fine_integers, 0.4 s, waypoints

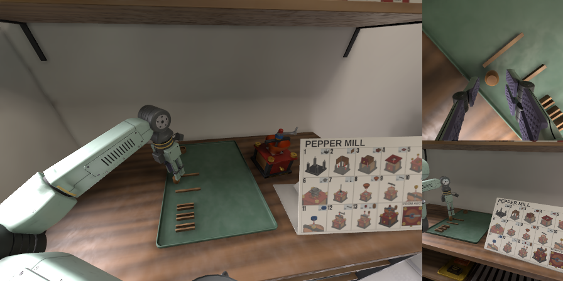R 633 175 74, 11 -6 -99, -47 -88 0, 42. Base. Camera 244 5 495, 82 5 -57, 6 -100 0
63308,17535,7366,30123,-7529,1827,4178,0,0,0

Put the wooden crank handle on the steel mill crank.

63347,17662,3153,30153,-7563,1792,4178,-16,4,0
